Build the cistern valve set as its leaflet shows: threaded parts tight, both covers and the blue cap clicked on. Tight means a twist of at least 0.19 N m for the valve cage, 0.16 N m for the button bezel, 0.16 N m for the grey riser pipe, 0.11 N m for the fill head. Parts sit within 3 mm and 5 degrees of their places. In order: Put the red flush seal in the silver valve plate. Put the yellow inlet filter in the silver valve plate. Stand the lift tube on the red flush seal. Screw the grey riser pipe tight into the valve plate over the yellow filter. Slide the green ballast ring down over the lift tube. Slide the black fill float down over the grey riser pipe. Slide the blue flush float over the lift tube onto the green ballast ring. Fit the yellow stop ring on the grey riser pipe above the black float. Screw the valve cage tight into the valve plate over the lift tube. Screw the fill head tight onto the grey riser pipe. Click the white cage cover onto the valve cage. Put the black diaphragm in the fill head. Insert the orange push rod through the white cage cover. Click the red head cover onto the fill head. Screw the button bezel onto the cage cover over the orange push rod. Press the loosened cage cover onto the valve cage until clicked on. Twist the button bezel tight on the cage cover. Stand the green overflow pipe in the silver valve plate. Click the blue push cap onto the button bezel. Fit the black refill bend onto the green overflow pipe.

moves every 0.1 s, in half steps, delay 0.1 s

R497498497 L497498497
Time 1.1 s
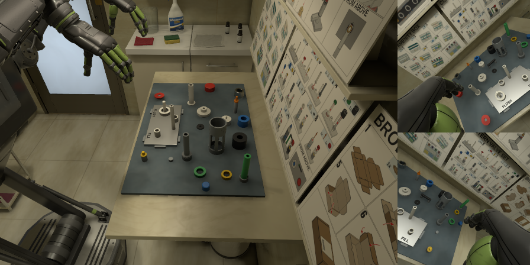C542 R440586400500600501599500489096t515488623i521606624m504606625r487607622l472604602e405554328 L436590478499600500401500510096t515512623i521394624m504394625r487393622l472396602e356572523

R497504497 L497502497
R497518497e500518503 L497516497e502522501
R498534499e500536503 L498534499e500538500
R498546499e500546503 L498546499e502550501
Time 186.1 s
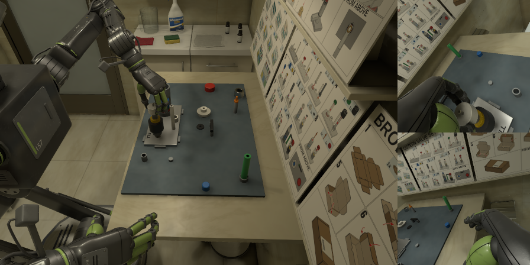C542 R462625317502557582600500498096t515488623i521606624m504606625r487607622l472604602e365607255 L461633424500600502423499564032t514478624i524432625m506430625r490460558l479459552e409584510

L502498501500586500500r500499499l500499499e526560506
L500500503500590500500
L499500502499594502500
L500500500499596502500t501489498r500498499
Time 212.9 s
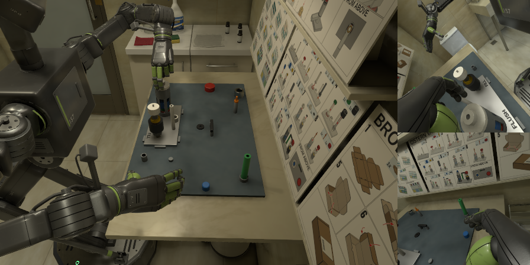C542 R473625347501557582600500498096t515488623i521606624m504606625r487607622l472604602e377607285 L464626458503600500504500600071t515498625i524412626m506412626r490460560l478460554e424595541

Lr500500502l500500503
L499498502r500500502l500500502
Lr500500502l500500502
Lr500500502
Lr500500502
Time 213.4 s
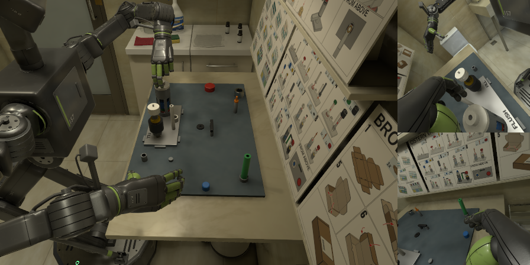C542 R473625347501557582600500498096t515488623i521606624m504606625r487607622l472604602e377607285 L464625458503600500504500600067t515494625i524412625m506412626r490460565l478460559e424595541

Ll501501501
L502500501
hold
L499500502
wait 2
Li500499501m500501499
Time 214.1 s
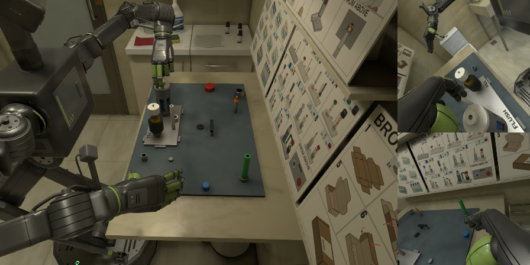C542 R473625347501557582600500498096t515488623i521606624m504606625r487607622l472604602e377607285 L464625458503600500504500600067t515494625i524412625m506412626r490460566l479461560e424595541

Lt500504500i498494501m499512496
Lt500511500i495488500m499535479
Lt500515499i494486499m500540462
Lt500514498i493488497m501530458
Li496494498
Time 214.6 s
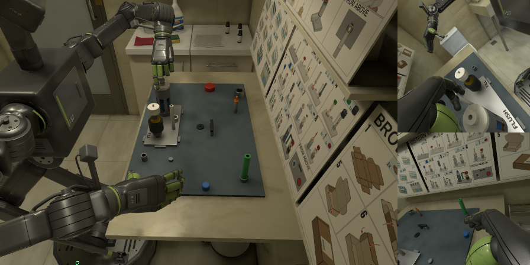C542 R473625347501557582600500498096t515488623i521606624m504606625r487607622l472604602e377607285 L464625458503600500504500600067t515507624i518398625m505450597r490460566l479461560e424595541

Lt500504499
Lm500501494
Lm500500496
hold
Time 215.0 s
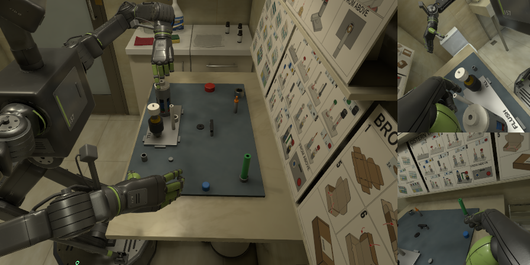C542 R473625347501557582600500498096t515488623i521606624m504606625r487607622l472604602e377607285 L464625458503600500504500600072t515512623i515394624m506457577r490460566l479461560e424595541

hold
hold
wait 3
L503484500500504500500t500484502i499516501
L512472494500510500500t500483500i499518497
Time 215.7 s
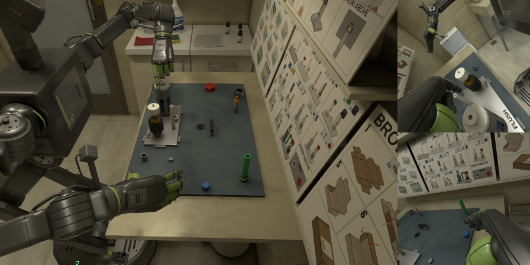C542 R473625347501557582600500498096t515488623i521606624m504606625r487607622l472604602e377607285 L464624458503600500505500600068t515510623i515398624m506456575r490460566l479461560e424595541

L538484482500518500500t500485498i500516495e541480469
L565506470502524501500t500491492i501514483
L580526464502526501500t501489485i502511486
L583540461500528500500t501490485i501505491
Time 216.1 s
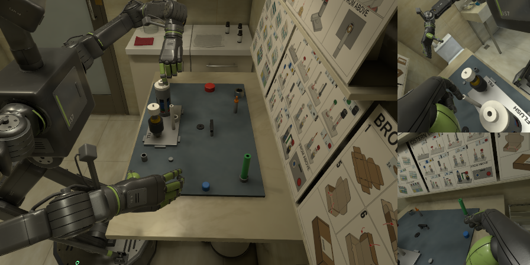C542 R473625347502557582600500498096t515488623i521606624m504606625r487607622l472604602e377607285 L477625452501600500522500598036t515490617i516422610m506456575r490460566l479461560e437593531

L577552465500530500500t500495491i500503497
L569562468501530498500t500497496i500501499
L557576474501528498500t499499501i500504498m500500499l500500499e553528435
L546584478501528498500t500497499i500501500l500499500e545532438
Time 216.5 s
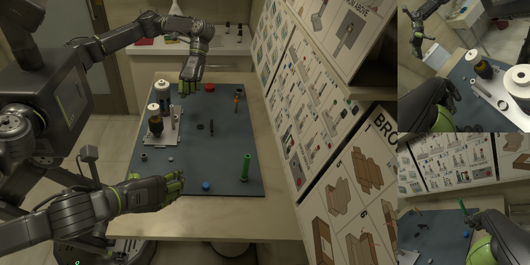C542 R474625347501557582600500498096t515488623i521606624m504606625r487607622l472604602e377607285 L492639445500600500543500590029t516484608i516424607m506456575r490460566l479461560e451599516

L535590485501530498500i500503500l500500499e538542443
L527592489501530498500t501494498i501505499m500500497r500500497l500500498e530544447
Re500500500 L522582492500524500500t501499499i500499500m500500501r500499500l500501500
L515566494500520500500m500500501r500500501l500500501
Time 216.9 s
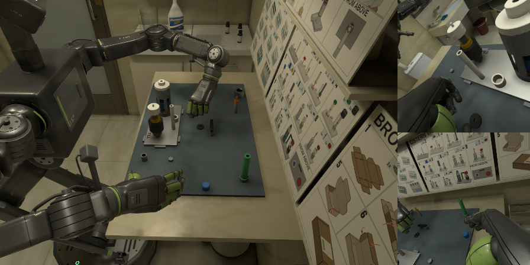C542 R474625347501557582600500498096t515488623i521606624m504606625r487607622l472604602e377608285 L499659441499600500561500579022t516480606i517428607m506456573r490460564l479461558e458608504

L508544496501514498500t500502500
L503532500501510498500r500500501
L499512502
hold
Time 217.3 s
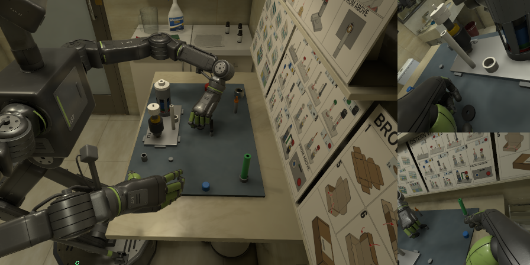C542 R474625347501557582600500498096t515488623i521606624m504606625r487607622l472604602e377607285 L500666441500600500567500574026t516481606i516425607m506456574r490460566l479461560e460611500

hold
L499498502
L499500502
L497506500
L497514500
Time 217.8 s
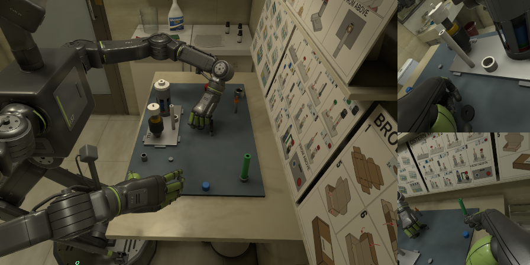C542 R474625347501557582600500498096t515488623i521606624m504606625r487607622l472604602e377607285 L500666441500600501567500574026t516481606i516425607m506456574r490460566l479461560e460612500

L497516500
L497512500
L497506500
hold
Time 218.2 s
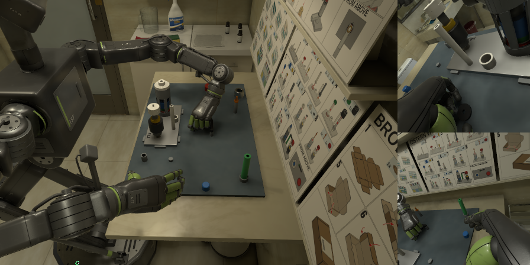C542 R474625347501557582600500498096t515488623i521606624m504606625r487607622l472604602e377607285 L500669440500600501567500574026t516481606i516425607m506456574r490460566l479461560e460613499

L499498502
hold
Lt501495500i501505500
hold
hold
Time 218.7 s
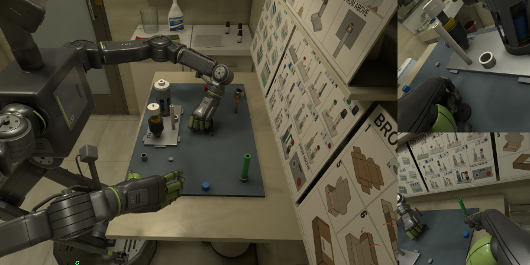C542 R474625347501557582600500498096t515488623i521606624m504606625r487607622l472604602e377607285 L500670440500600500567500574023t517480606i517427607m506456574r490460566l479461560e460614499

Li500504501
Li500504501
Lt500499500i500505500
Lt500497500i500505500
Lt500496500i500505500
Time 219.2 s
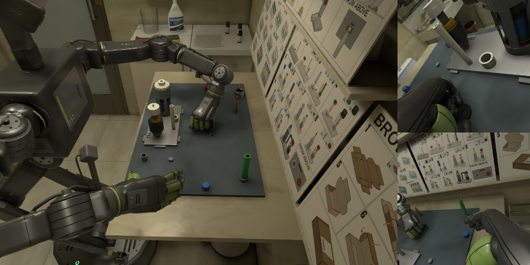C542 R474625347501557582600500498096t515488623i521606624m504606625r487607622l472604602e377607285 L500670440500600500567500574015t517475606i517434608m506456574r490460566l479461560e460614499

Lt500496500i500505500
Lt500500499i500501499
Lt500497498i501503498m500500498r500500498l500500498
Li501503498m500500497r500500497l501500497
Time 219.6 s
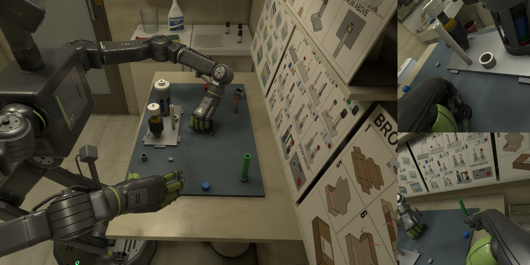C542 R474625347501557582600500498096t515488623i521606624m504606625r487607622l472604602e377607285 L500670440500600500567500574014t517475607i517435608m506456574r490460566l479461560e460614499

Lt501496499i501504499m500500497
Lm500500497r500500497l501499497
Lm500500497r500500497
Li500505498m500500497l500500498
